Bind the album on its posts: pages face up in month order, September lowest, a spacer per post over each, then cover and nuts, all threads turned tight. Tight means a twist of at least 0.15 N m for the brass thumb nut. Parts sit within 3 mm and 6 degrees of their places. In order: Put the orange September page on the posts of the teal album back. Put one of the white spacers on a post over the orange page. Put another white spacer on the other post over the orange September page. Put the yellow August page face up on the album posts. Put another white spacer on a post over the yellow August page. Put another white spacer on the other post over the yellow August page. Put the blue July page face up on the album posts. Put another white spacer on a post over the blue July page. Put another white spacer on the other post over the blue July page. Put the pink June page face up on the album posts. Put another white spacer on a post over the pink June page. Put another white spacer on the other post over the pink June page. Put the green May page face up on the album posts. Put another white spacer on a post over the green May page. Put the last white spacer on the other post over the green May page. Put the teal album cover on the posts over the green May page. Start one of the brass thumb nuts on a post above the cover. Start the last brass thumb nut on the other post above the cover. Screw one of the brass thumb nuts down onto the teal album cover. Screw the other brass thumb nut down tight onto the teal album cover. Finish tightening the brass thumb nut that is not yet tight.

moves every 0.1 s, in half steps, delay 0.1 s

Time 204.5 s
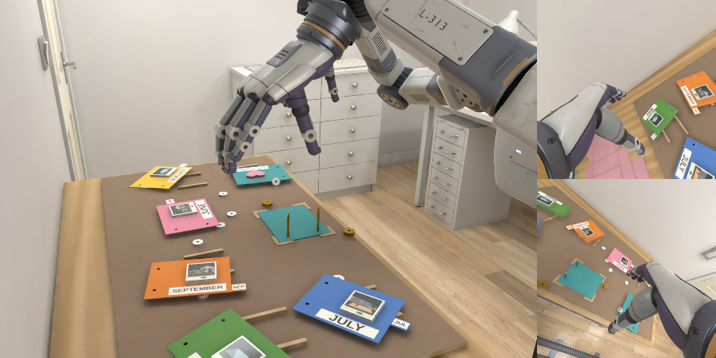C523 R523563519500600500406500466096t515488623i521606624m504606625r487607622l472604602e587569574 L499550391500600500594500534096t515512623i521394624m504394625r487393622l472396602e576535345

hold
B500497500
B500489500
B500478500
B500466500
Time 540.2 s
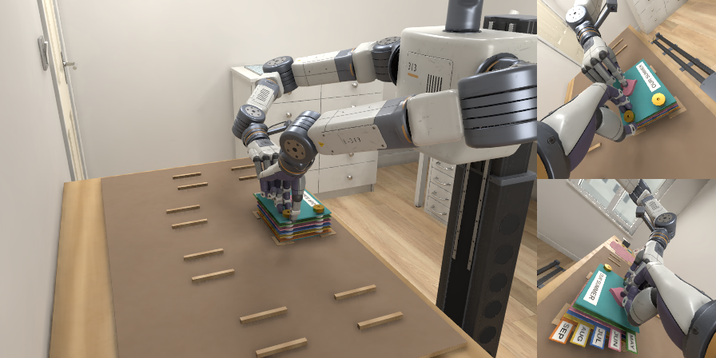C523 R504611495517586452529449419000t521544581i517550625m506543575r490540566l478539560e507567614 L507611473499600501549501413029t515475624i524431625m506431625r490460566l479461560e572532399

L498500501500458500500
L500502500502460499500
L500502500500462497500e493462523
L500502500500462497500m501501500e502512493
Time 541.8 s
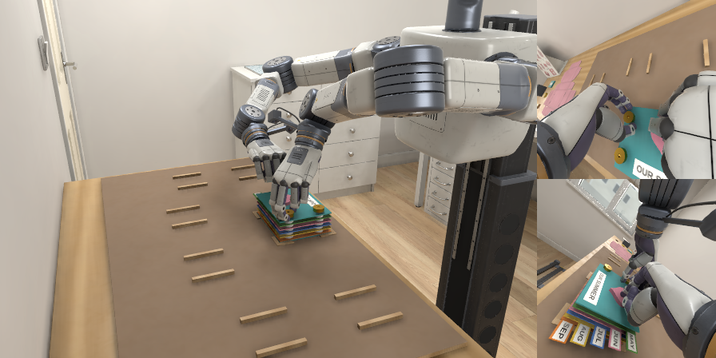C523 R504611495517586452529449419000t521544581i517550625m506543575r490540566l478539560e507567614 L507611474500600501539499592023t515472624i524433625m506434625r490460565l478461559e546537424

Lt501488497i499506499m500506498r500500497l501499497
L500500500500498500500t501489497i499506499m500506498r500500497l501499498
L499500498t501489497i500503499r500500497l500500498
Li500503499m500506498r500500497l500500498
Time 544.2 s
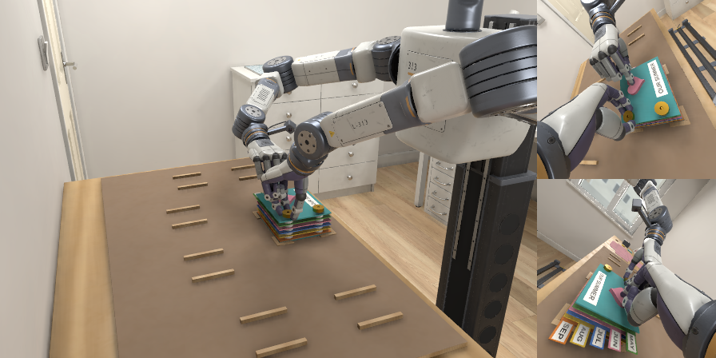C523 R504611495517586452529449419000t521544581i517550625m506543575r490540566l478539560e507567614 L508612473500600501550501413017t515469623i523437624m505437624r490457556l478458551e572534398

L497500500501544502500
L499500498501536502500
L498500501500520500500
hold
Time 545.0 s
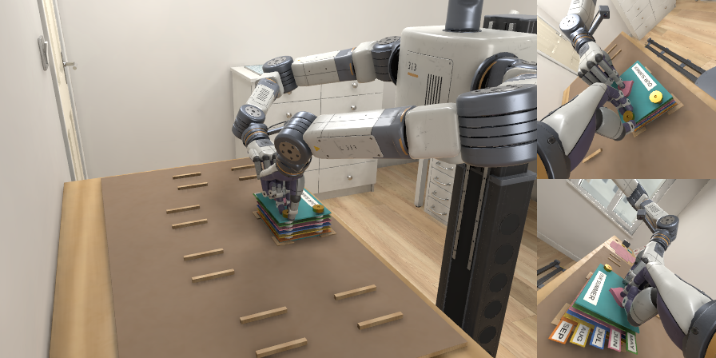C523 R504611495517586452529449419000t521544581i517550625m506543575r490540566l478539560e507567614 L508611473500600501524501403017t515469623i523437624m505437625r490457556l478458551e571544397

L497502500498570501500
L497502500498596501500e441528545
L498500501500612500500
L498500501500618500500e420510576
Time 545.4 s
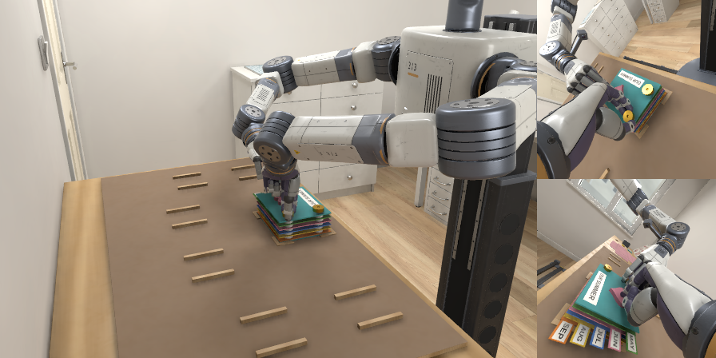C523 R504611495517586452529449419000t521544581i517550625m506543575r490540566l478539560e507567614 L507611473499600501472500404017t515469623i523437624m505436625r490457556l478458551e560551406

L498502501500618500500
L500502503497620500500e431494586
L500500503497620500500t497489497m501507498
L500500503497622500500e452490574
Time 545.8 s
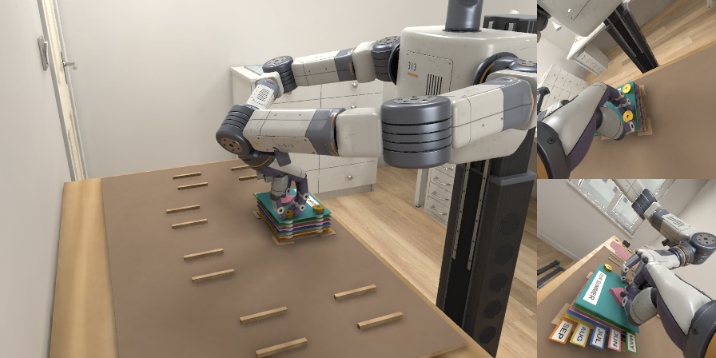C523 R504611495517586452529449419000t521544581i517550625m506543575r490540566l478539560e507567614 L507611473499600501410500457017t516469623i523437624m505437625r490457556l478458551e546550422

Ri499503500 L500500503498618501500e466484560
Ri499503500 L500500503498614501500e473474552
L501500502497598500500e483460539
L500500500497572500500
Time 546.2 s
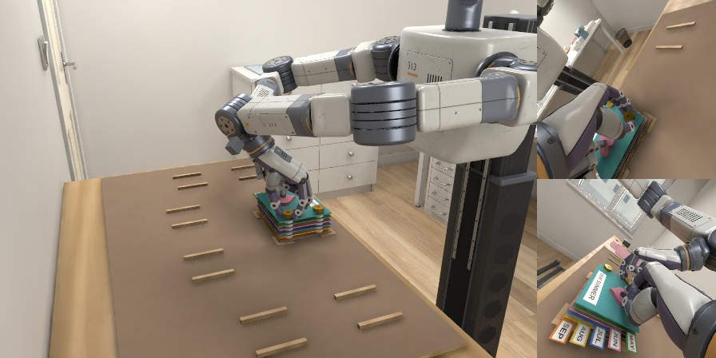C523 R504611495517586452529449419000t521544581i517550625m506543575r490540566l478539560e507567614 L507611474499600502410499544017t516469624i524437624m507437625r490457556l478458551e541545433

L500500500497544500500e496478514
Ri499503500 L500500500499522498500
hold
L500500500500500500500
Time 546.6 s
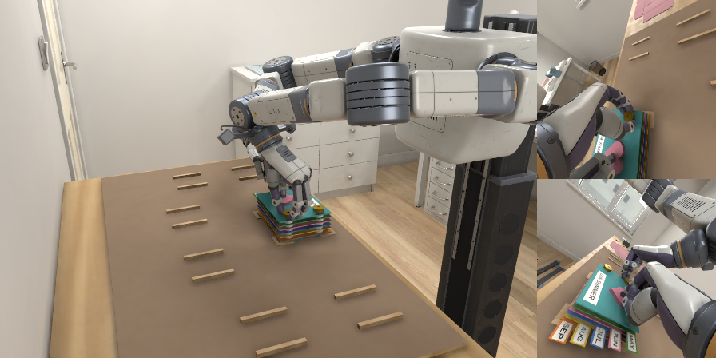C523 R504611495517586452529449419000t521544581i517550625m506543575r490540566l478539560e507567614 L507611474500600501421499562017t515469624i524437624m507437625r490457556l478458551e540542434

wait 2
Lt498494499i500501500m500504499
Lt501500500i500499500m500501500
Lt500502500i500498500m500498500
Lt500504500i500496500m500496500
hold
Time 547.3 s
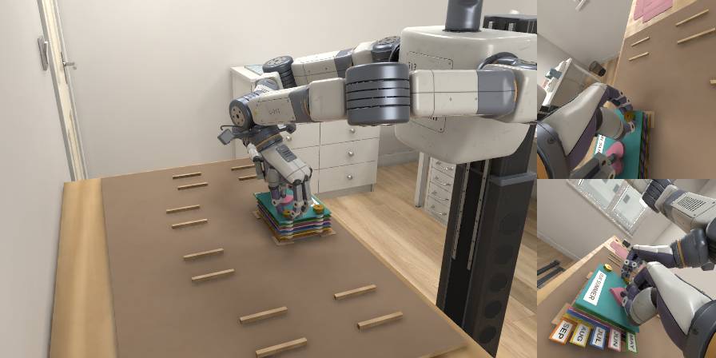C523 R504611495517586452529449419000t521544581i517550625m506543575r490540566l478539560e507567614 L507611474500600501421499561022t516471624i524435625m507434625r490457556l478458551e540542434

Li500499500
Li500501500
hold
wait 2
L500502500500486500500
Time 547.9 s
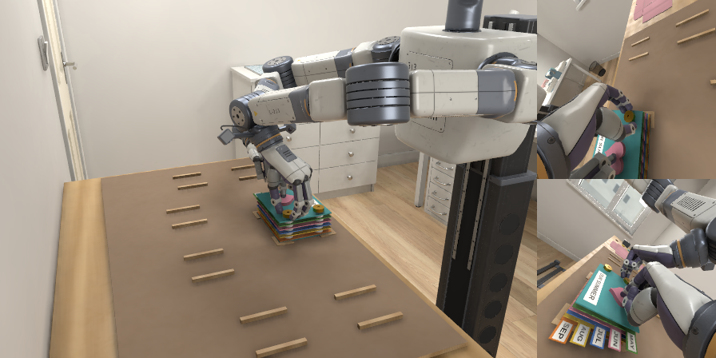C523 R504611495517586452529449419000t521544581i517550625m506543575r490540566l478539560e507567614 L507611474500600501420499561025t516473624i524434625m507432625r490457556l478458551e540542434

L500502500500462500500
L499502498500432500500e504514486
L499502498500406500500
L499502498502390499500e522518454
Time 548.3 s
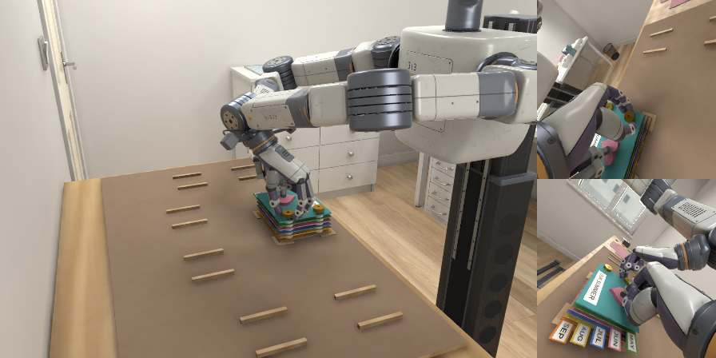C523 R504611495517586452529449419000t521544581i517551625m506543575r490540566l478539560e507567614 L507611474499600501401499511025t515473624i524434625m507432625r490457556l478458551e542545431

L500502497502384499500
Re500498500 L500502497502382499500e542506431
L502502499502382499500t500501500i500499500m500499500r500501502l500501501
L500502497502384499500e563498419
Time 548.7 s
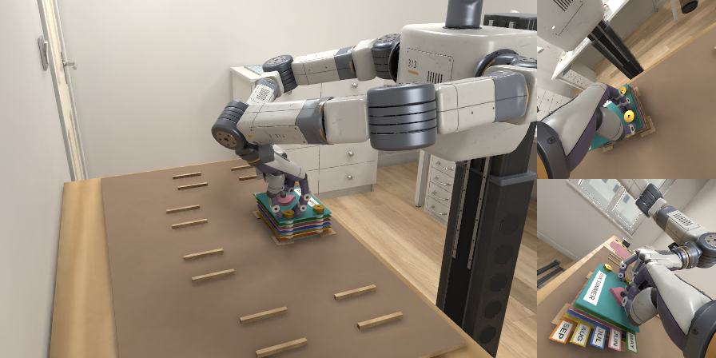C523 R504611495517586452529449419000t521544581i517551625m506543575r490540566l478539560e507566614 L507611474499600500420500440025t514474624i524434625m507432625r490457556l478458551e550547417

L500502497502384499500l500501501
L500502497500384500500r500500502l500500501e574486426
L502502499500382500500l501500502e576468434
L500502500503392500500
